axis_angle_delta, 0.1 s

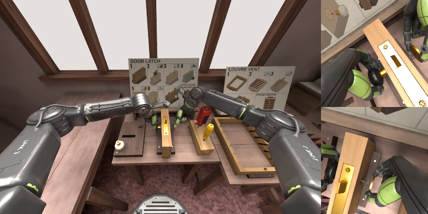R 475 -81 94, -66 46 -59, 67 1 -74, 24, tips 16 21 124, 15 76 126, 7 44 65, -10 42 58, -22 41 52. L 468 31 89, -33 -15 -93, -95 2 33, 38, tips 14 -20 124, 24 -72 125, 5 -74 125, -10 -43 56, -22 -41 51. Base. Head 0 43. Camera 107 0 593, 72 0 -69, 0 -100 0

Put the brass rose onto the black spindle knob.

right position: 0.0 0.4 -0.1; gripper: 1.0; thumb: 0.0 0.7 -0.1; index: 0.1 -0.7 -0.1; middle: 0.0 0.0 0.0; ring: 0.0 0.0 0.0; little: 0.1 -0.1 0.1
left position: 0.0 0.0 0.1; rotation: -0.88 -0.44 0.17 0.1; gripper: 2.3; thumb: 0.0 -2.6 -0.7; index: -0.2 1.0 -0.2; middle: 0.1 1.3 -0.4; ring: 0.0 0.0 0.0; little: 0.0 0.0 0.0
base: 0.0 0.0 0.0
